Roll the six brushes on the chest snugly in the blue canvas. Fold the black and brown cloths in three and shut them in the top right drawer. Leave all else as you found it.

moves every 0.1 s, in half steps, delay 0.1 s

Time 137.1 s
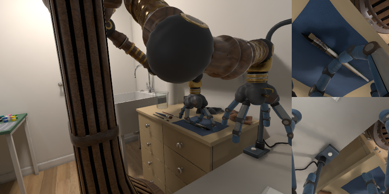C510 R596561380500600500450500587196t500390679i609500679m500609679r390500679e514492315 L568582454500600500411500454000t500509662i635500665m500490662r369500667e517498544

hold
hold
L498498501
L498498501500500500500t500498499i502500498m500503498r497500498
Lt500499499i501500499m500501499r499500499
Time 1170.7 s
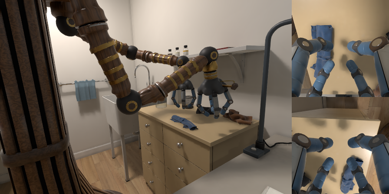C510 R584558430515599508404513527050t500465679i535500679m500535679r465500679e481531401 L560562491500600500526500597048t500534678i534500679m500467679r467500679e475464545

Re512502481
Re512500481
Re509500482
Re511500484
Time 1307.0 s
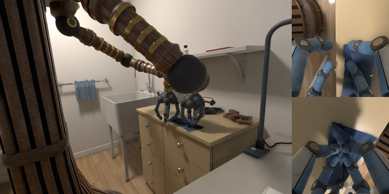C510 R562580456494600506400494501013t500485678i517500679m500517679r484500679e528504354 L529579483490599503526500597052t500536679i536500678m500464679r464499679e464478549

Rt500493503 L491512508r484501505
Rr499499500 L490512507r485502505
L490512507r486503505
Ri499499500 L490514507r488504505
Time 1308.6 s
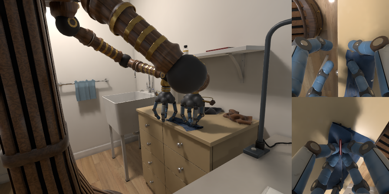C510 R562580456494600506400494501014t500484679i517500679m500517680r483500679e528504354 L526580486490599502527500596052t500536679i536500678m500464679r464502679e460478552

Rt500492504m499500499
Lr497504502
Rt500491504 Lr496503502
Ri499500500m500499499 L494508505
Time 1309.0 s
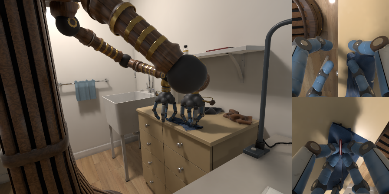C510 R562580456494600506400494501014t500484679i517500679m500518679r483500679e528504354 L526580486490599503527500596052t500536679i536500678m500464679r465503679e460478552

L492508506r496502502
L492508506501500502500
L491508508r496501502
Ri500499500r501501499 L491508508
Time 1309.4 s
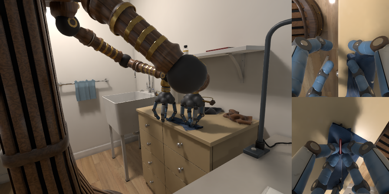C510 R562580456494600506400494501014t500483679i516500679m500517679r483500679e528504354 L526580487490599503527500596052t500536679i536500678m500464679r464502679e460478552

Rm499499500 L491508508r496501502
L490508507
L490508507r498501501
L492506506r499502501
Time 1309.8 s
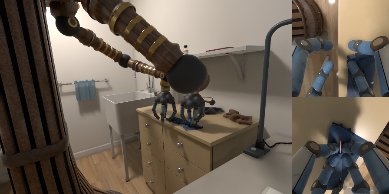C510 R562580456494600506400494501014t500484679i517500679m500517679r484500678e528504354 L525580488490599503527500596052t500536679i536500678m500464679r462500680e459478553

Rm500498500 L495498503
L496492501r499502501
L498488499r501501500
Rm499498499 L501484498
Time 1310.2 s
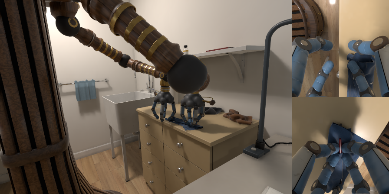C510 R562580456494600506400494501014t500484679i517500679m500517680r484500678e528504354 L524579488489599503527500596052t500536679i536500678m500464679r461502680e459478553

Rt500490504r500500501 L501482498r503498499
L499484504501500498500r502498499e500488508
L497490516500500492500e486490519
Rm499499499 L498494522500500487500e473494528
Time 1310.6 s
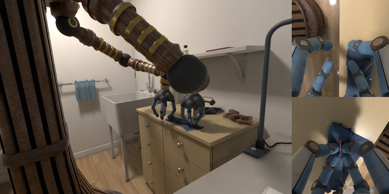C510 R562580456494600506400494501014t500483679i517500679m500516679r484500679e528504354 L525576489491600504527499596052t500536679i536500678m500464679r464500679e458476556

L497494524498500485500
Rm500501500r499500500 L495492524498500485500
Rt500492504i500501500 L496492522498500485500
Rt500493503r498499500 L497496516499500489500
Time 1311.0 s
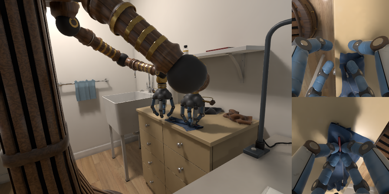C510 R562580456494600506400494501014t500482679i517499679m499516678r484500679e528504354 L525574494501600503526497596052t500536679i536500678m500464679r464500679e451475562

L498498508
hold
Rt500494503r500501500
hold
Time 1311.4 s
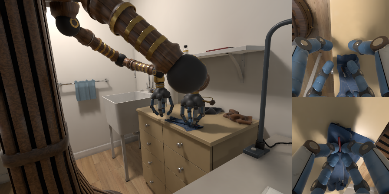C510 R562580456494600506400494501015t500482678i517500679m499516679r483500679e528504354 L525574495504600502526497596052t500536679i536500678m500464679r464500679e449475563

hold
Rt500494503
hold
Rt500495503
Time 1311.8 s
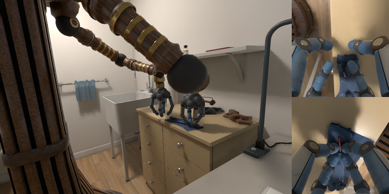C510 R562580456494600506400494501015t500483678i517500679m499517679r483500679e528504354 L525574495504600502526497596052t500536679i536500678m500464679r464500679e449475563

R496504499t500489503i505500500m501505500r495500500
R496494501t500482503i511500500m501511500r487500500 L499498504499500498500
R498484499t500475502i516500500m500516500r483500500 L498498506497500495500
R500474500t500476500i515500500m500515500r485500500 L496496507497500495500
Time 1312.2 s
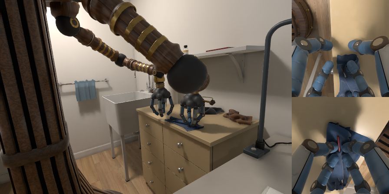C510 R562578456494600506400494501040t500466681i525500679m500525678r473500678e529504354 L525574496506600501526497596052t500536679i536500678m500464679r464500679e448475564

R499468498502502501500t500493499r491500501 L495494509495500494500
R497474495506506500500t500504498 L497494510496500493500
R499482489509510498500t500509499 L497496512494500492500
R500486479511512497500 L497496510494502492500
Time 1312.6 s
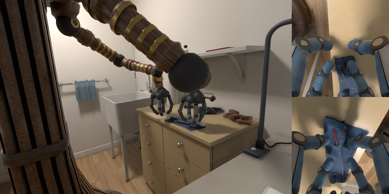C510 R562573455495599509400494504055t500460679i535500679m500535678r465500679e527504350 L525573498510599499526499596052t500536679i536500678m500464679r464500679e443476567

R503486470513512498500 L497494512494502492500
R505488462511512497500 L497494510494500492500
R507492454511512497500 L497496512493500494500
R508494446511512497500 L497496512493502494500
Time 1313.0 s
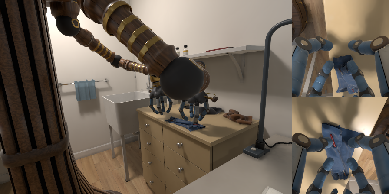C510 R564571449498598519401496513052t500464679i535500679m500535678r464500679e518507340 L525572500516599494527501596052t500536679i536500678m500464679r464500679e437476570

R509494440511512499500 L497496512496500493500
R507496442511510499500 L497496510496500493500
R508498446509508498500 L498496508495500494500
R506498458506506500500 L498496508495500494500
